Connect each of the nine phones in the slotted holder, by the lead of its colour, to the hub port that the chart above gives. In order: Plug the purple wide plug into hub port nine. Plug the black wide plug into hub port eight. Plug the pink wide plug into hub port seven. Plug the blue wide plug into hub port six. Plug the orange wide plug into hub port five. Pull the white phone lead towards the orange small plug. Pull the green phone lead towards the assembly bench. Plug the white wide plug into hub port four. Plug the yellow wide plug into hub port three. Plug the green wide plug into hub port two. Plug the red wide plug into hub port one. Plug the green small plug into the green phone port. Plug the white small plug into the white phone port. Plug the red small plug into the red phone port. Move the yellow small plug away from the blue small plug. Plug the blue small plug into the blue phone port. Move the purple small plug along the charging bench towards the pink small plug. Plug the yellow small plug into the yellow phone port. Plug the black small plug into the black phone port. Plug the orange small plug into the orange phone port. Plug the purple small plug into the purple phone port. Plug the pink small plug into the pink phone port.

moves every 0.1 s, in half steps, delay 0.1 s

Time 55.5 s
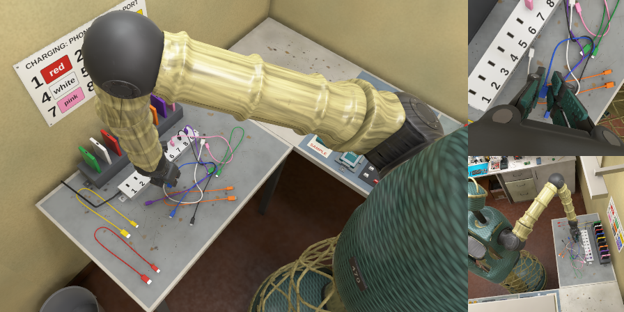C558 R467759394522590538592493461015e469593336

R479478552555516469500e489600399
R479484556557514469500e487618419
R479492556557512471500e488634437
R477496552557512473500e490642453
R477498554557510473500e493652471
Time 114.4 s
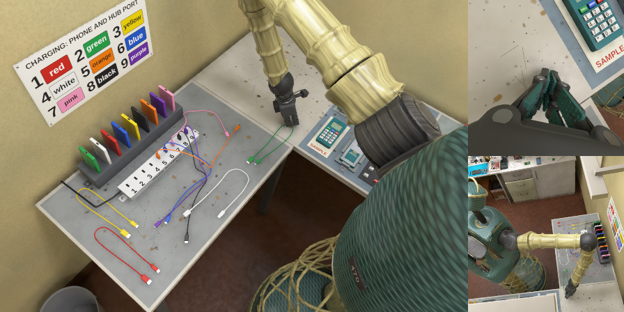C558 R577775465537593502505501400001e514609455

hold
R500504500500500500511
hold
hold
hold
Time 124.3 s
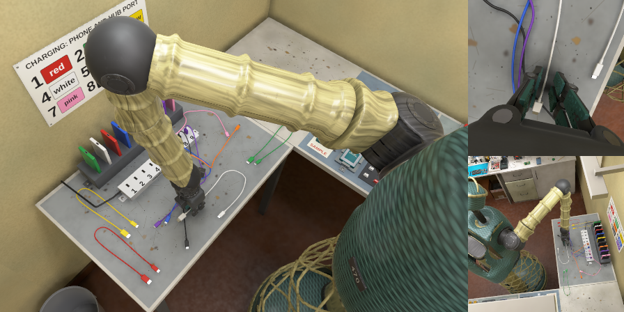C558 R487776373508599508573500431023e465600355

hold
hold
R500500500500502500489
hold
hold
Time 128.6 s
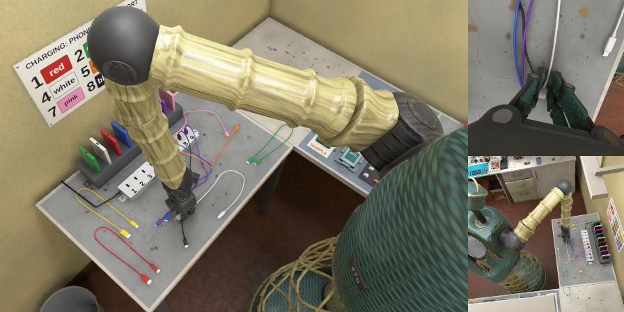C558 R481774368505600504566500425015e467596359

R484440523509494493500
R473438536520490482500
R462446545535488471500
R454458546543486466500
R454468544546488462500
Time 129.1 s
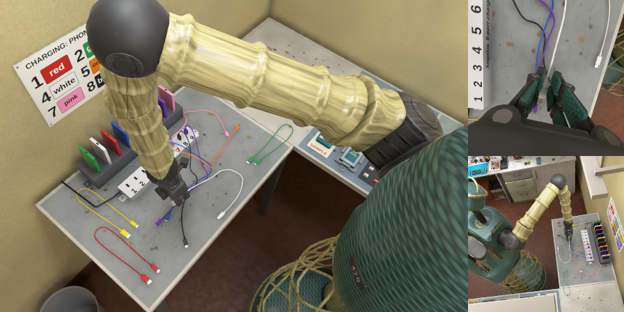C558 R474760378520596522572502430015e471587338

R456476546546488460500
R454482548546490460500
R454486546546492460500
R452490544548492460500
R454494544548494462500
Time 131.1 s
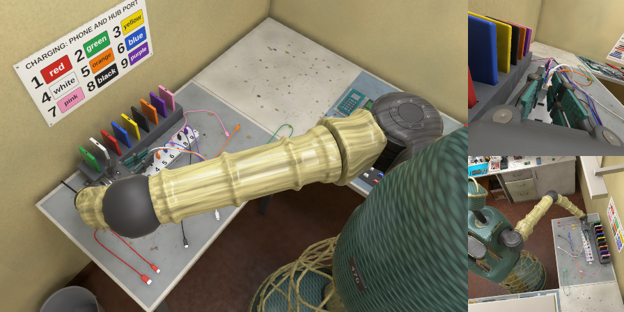C558 R445761409560514579579500439015e466655318

R503506490502504498500
R503508494
R502506500
R504506502
R504506502
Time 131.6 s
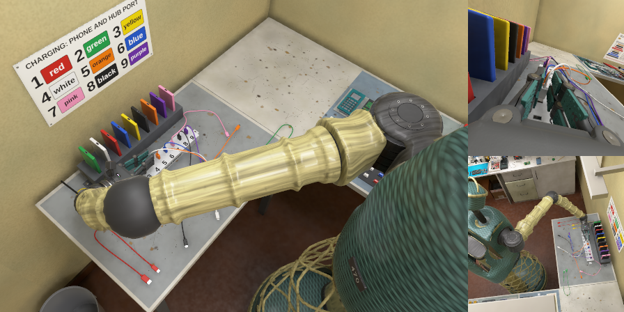C558 R446762408562513578578500438015e466658318

R502506502
R500504500
R498504496496500504500
R497502494493500505500
R495500492491500507500
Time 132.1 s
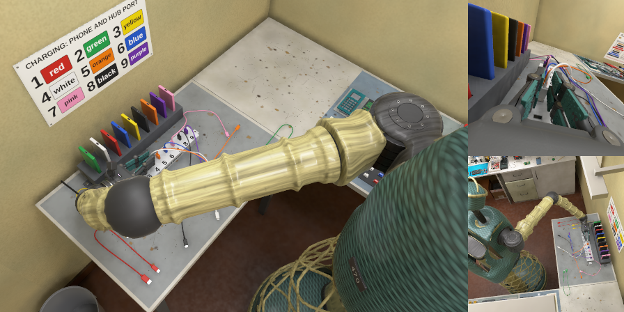C558 R446764408562514577578500438015e466657319

R495502492492500505500
R495502492494500503500
hold
hold
hold
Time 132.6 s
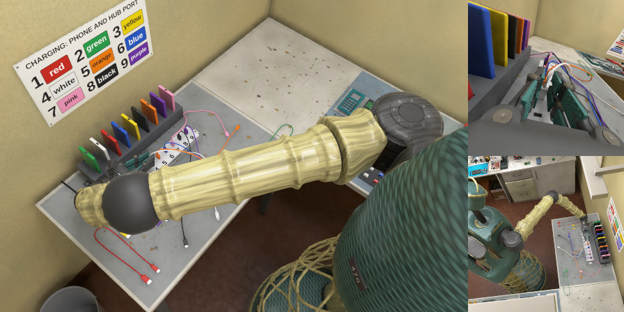C558 R446764408561519577578500438015e465655319

hold
R498502496498500502490
R500502500
hold
hold
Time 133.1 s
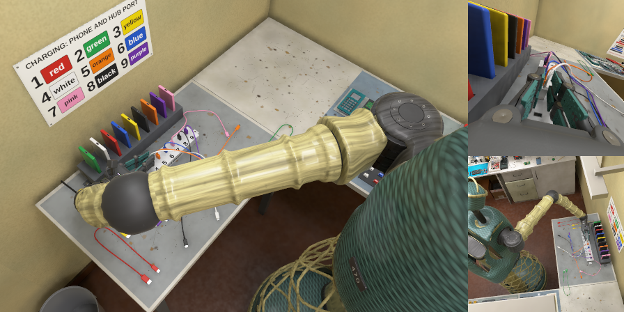C558 R446764408561519577578500438015e465654319

R498508498
R498516498
R500524498
R500528498
R500524500
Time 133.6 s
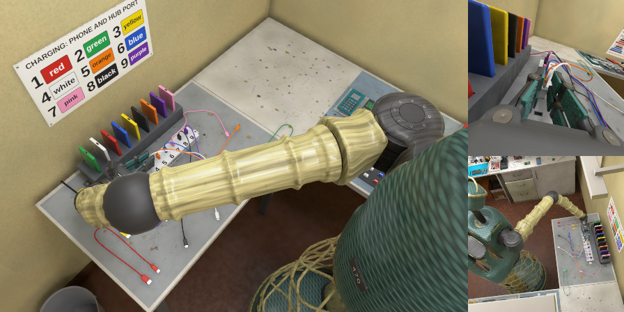C558 R446765408561518577578500438015e465657320

hold
R500512500
R500506500
hold
hold
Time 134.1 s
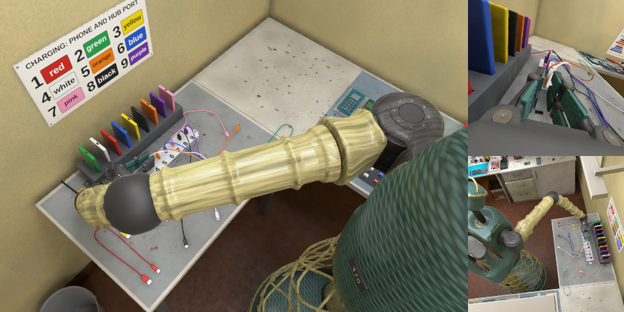C558 R446765408561519577578500437015e465656320

R500506498498500502513
hold
hold
hold
R500496498
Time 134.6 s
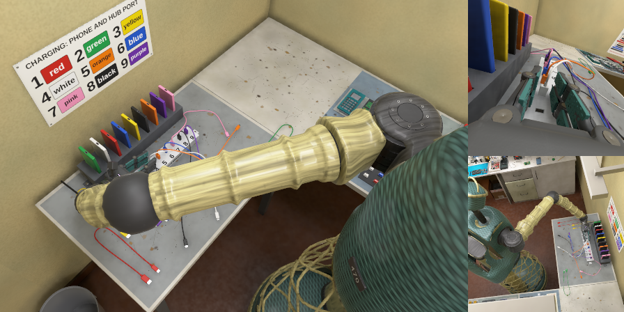C558 R446766408561520577578500437028e465656320

R495496492
R486492481
R477476468
R471454461
R475422462e505446462
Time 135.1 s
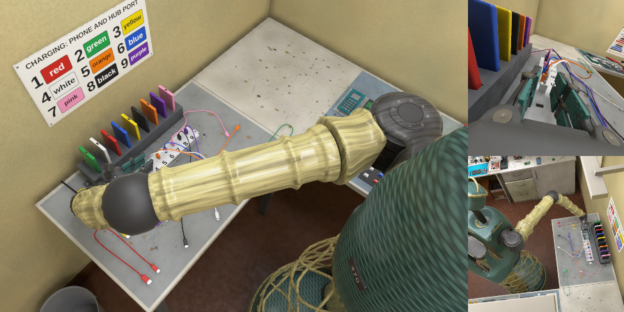C558 R442763403561520577578500438028e465652317

R483406468502502504500e507422462
R489422467504514522500e502424480
R495454467507528539500
R498478472508538545500
R498488476508542545500
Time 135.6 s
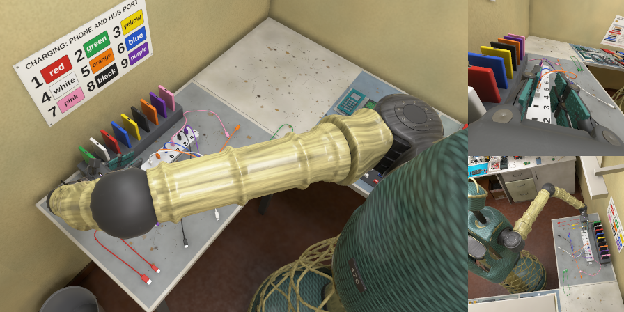C558 R438745394566530569567517428028e466634312

R500496476506546545500
R502498478506548545500
R502500478510548543500
R502502478515548539500
R500502478517550538500
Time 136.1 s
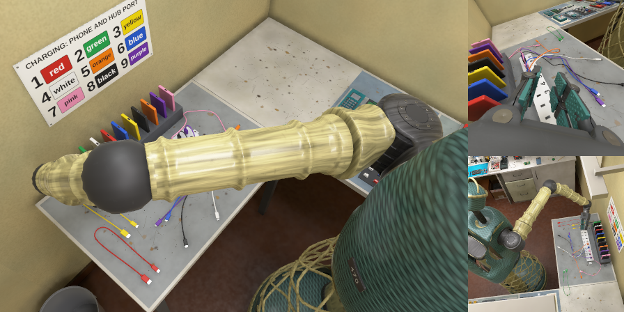C558 R438744387573554543519544412028e465623318

R498502476517550536500
R498504474519548536500
R498504474519548534500e508478483
R496502474519548534500e508478481
R494504473519548534500
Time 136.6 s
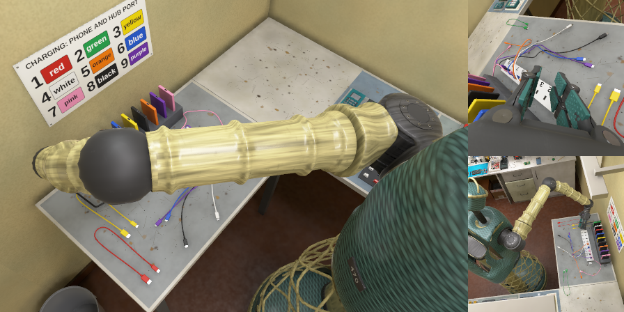C558 R438745381566572522463557426028e467616315

R496506472519548536500
R496504474519548536500
R494502473519548536500
R494504473517548536500
R494502475515548535500e519470472
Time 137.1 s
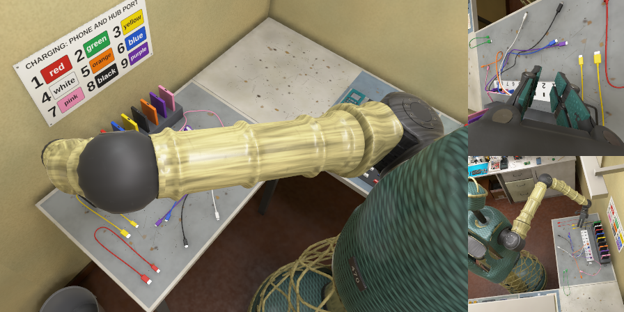C558 R436746373547588511419547464028e471608308

R494502477513550537500
R494502479511550537500e514450503
R494502479509550537500e513446511
R492500481505552535500e514458501
R492500481503554530500e512470495
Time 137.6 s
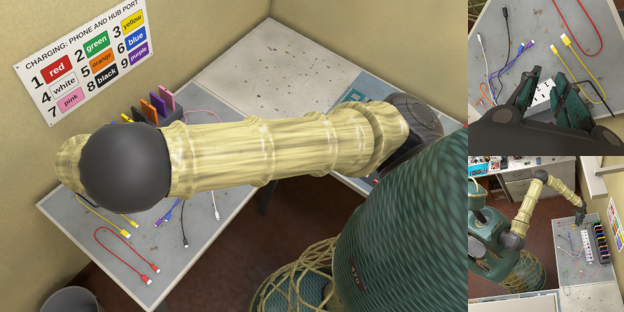C558 R434747368518598506402517512028e475597306

R492502481504556526500
R491502483502556524500
R491502485498560520500e502468526
R491500487497560516500e500474526
R491502487497560512500
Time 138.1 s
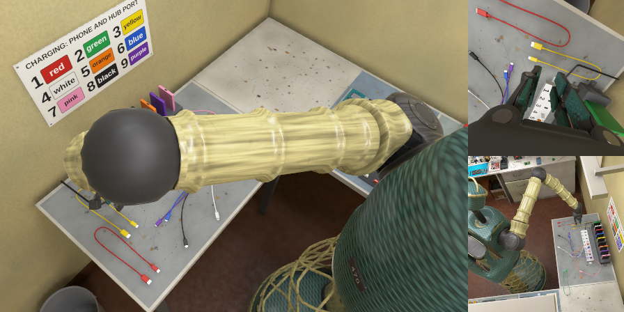C558 R431748363498600504422496563028e477590308

R491504485497560508500e503500494
R491504485496560504500e500500502
R491502489496560504500e501506494
R493506491496562504500e498504498
R495506490496562502500e498506496
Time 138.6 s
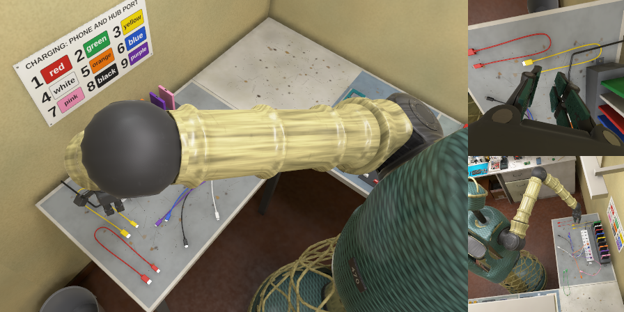C558 R429749360494600504469495595028e477591307

R497508490496562502500e498506498
R497510490498562502524e498506498
R497512488496562504500e501514486
R499518486496560504500e502526472
R500530480498558502500
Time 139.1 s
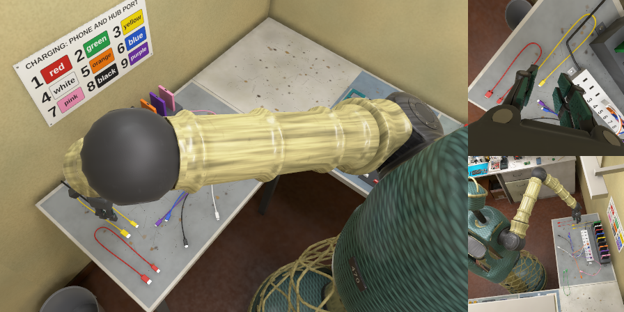C558 R428752357494600504528498596052e477596303

R498544476498552502500
R500560478498534502500
R499566484
R501556492500502500500
R500534496
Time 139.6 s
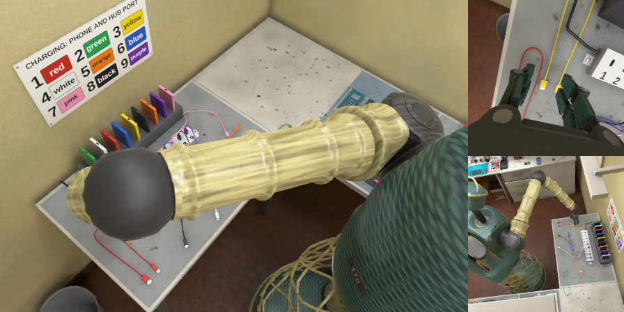C558 R428766352495600504556500583052e474608301

R500514498
hold
hold
hold
R500502500500500500475
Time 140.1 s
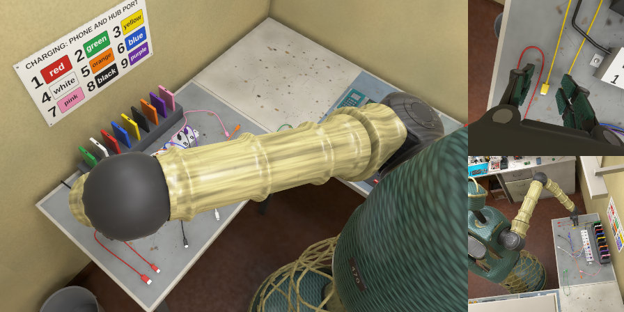C558 R428769352495600504556500583052e474610301

R502504500
R506510503500500502500
R508516505502500504500
R506520503503502506500
R506520501505500508500e489496529
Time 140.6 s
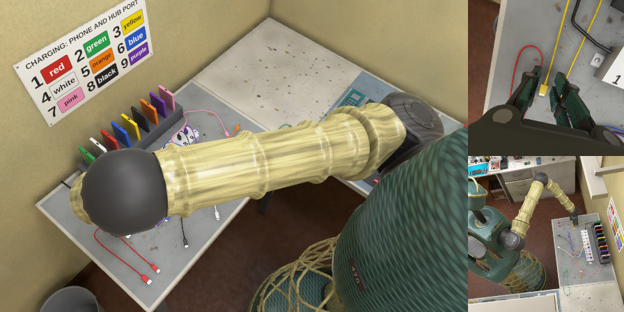C558 R429772353493600505556500583027e472610304

R504518500505500507500e487492539
R502516502e487496537
R502514500e490502523
R500510500e495504510
R500510500500500500485e498508502
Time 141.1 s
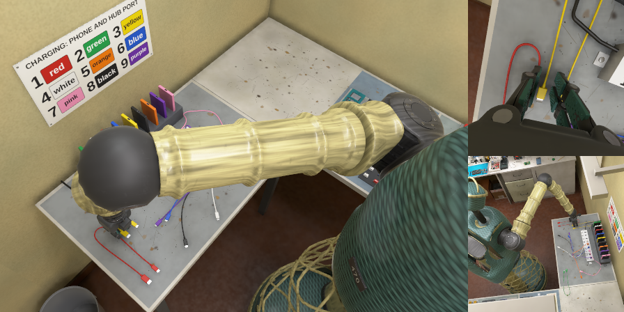C558 R429776353489599508557500582027e470609311

Re500506496
hold
hold
hold
hold
R508498501502500500490
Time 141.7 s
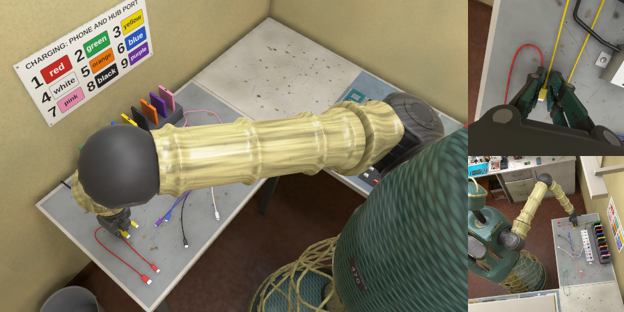C558 R429776352489599507557501582015e470609312

R515488493
R532480479
R552474462e517456485
R571478448e523462470
R584488435e531476441
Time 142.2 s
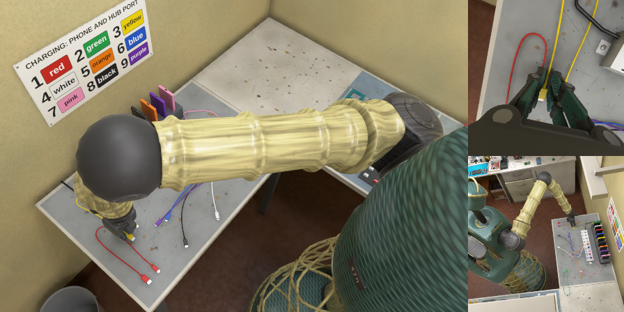C558 R438772347488599508557500582015e473601308

R594496432e539488423
R596494434500498498500e540486429
R575470464502490498500e531464469
R551448496502478496500e517438510
R533448513503460492500e505438537
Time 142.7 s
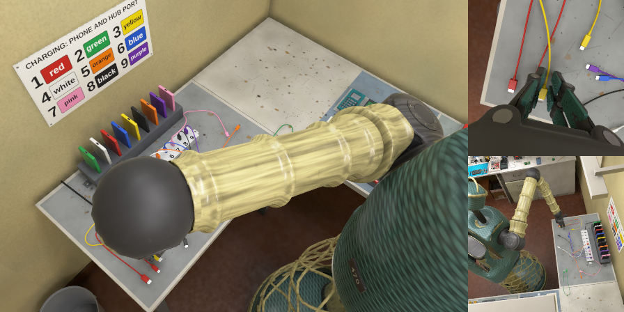C558 R460766332488599508552499585015e483593293

R525462516505446490500e498452542
R519476514507440489500e497466536
R517482512507438487500
R517484512505438486500
R517486514503438486500
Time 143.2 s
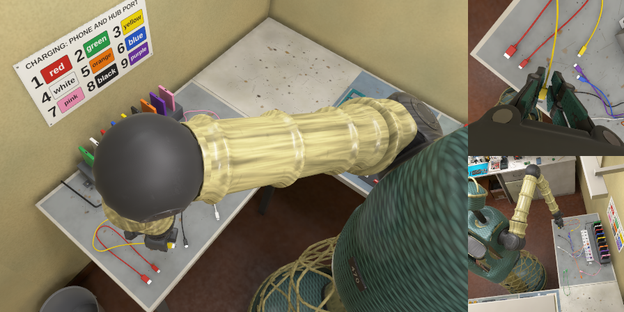C558 R466758336494599509502492600015e484584300

R517490514503438484500
R517490512503438484500e490482543
R519490512502438482500e504494500
R523490514500440482500e507500485
R521490512500440482500e508506477
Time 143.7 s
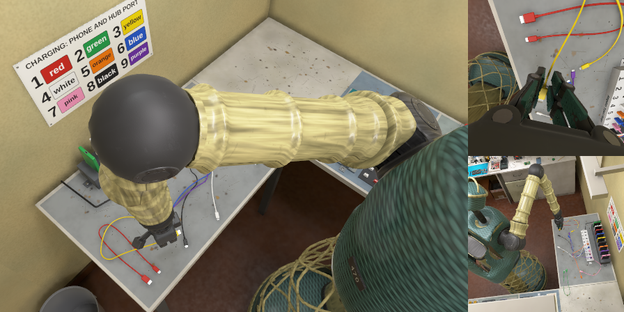C558 R471755340504599509445494583015e483581306

R521492514498440480500
R521494518496440478500
R521492518494442477500
R520490520494442477500
R520490520492442477500
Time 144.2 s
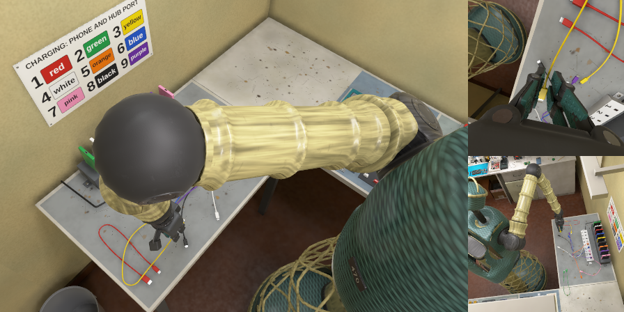C558 R477753344518598511409512541015e484582301

R520492522490442477500
R518492522488444475500
R518490524486444475500
R516490523486444475500
R516490525484444477500
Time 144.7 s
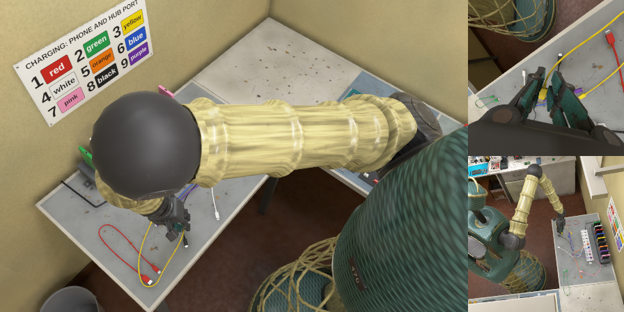C558 R482750350533594513407535486015e482583305

R514490527482444476500
R512488527480446474500
R510490527480446474500
R507490529478446476500
R506490529476448476500
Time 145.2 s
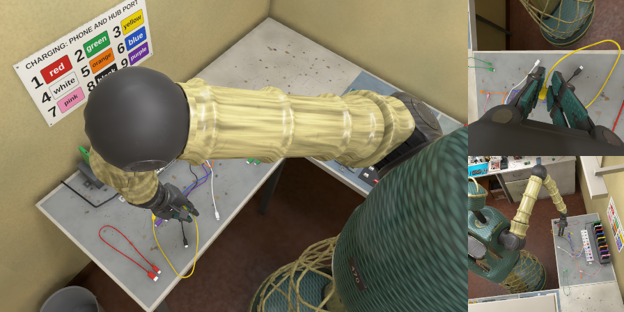C558 R485747357546587517438545436015e478583315

R504490528474450474500
R503492530474448474500
R499492530474448476500
R497492530472448475500
R495494530470448473500
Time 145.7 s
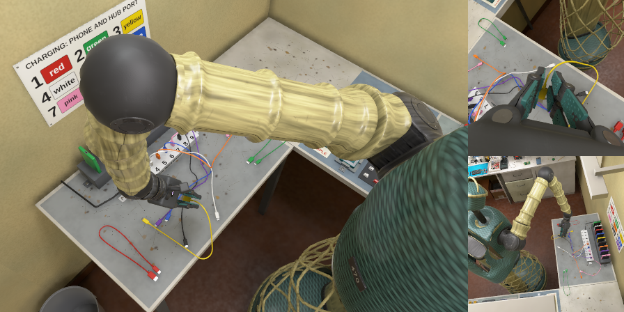C558 R486745366557580521488533406015e474583329

R493494532470450473500
R489496533470450471500e486514545
R485496533471450469500
R483498533475452468500
R475500536479456468500
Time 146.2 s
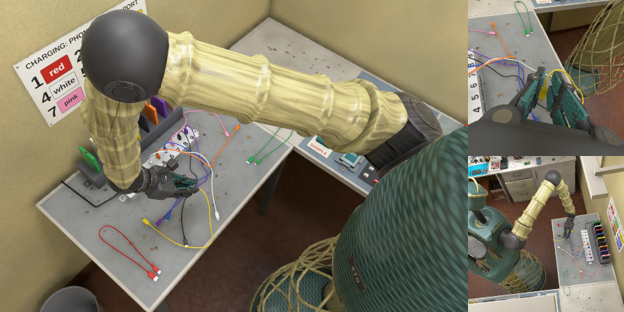C558 R483743375566570528539501408015e470587342

R464502541493460465500
R452504546509464465500
R442508545529470468500
R432512542544474474500
R422516541550472478500
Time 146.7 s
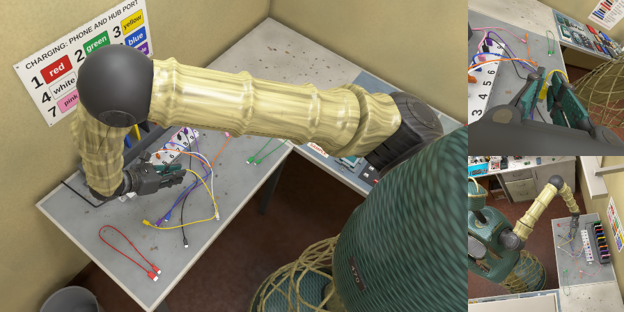C558 R470745387572544553563488424015e464609332

R414522543546470480500
R406530542536474483500
R406538540525480488500
R421544535512488495500
R439546527
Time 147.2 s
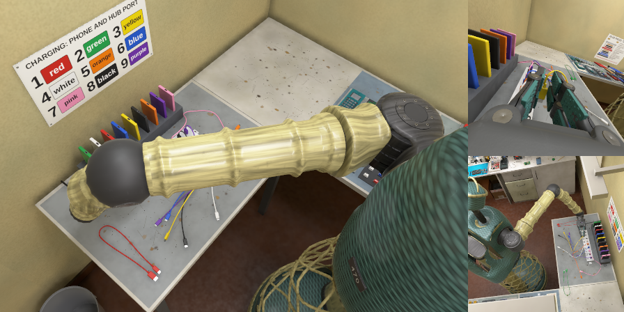C558 R446752398563512576577499436015e463643325

R466538517
R487528507502498502500
R498514504
hold
R500500500
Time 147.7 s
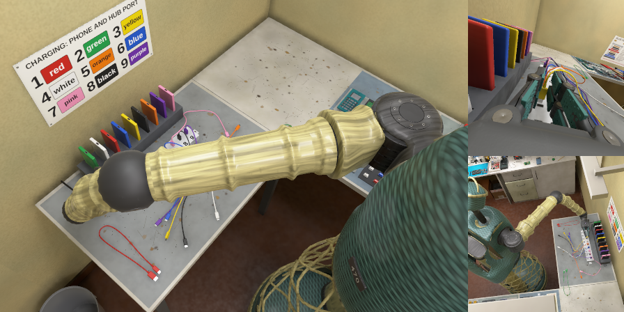C558 R440760402562511578578500438015e463652328

hold
hold
hold
hold
hold
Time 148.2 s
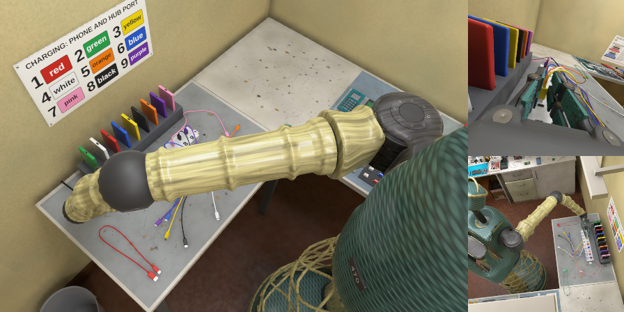C558 R440760402562511578578500438015e463652328

hold
hold
hold
hold
R505504494500500500507
